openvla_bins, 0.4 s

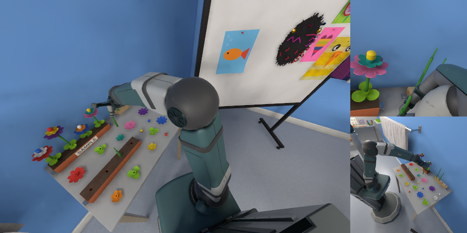R -354 -12 648, -35 73 59, -41 -68 60, 0, tips 15 38 125, 17 56 126, 6 45 63. Base. Camera 637, 0 -67 -74

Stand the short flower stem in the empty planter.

129 183 75 127 109 106 0 129 128 128 128 128 128 128 128 128 128 128 128
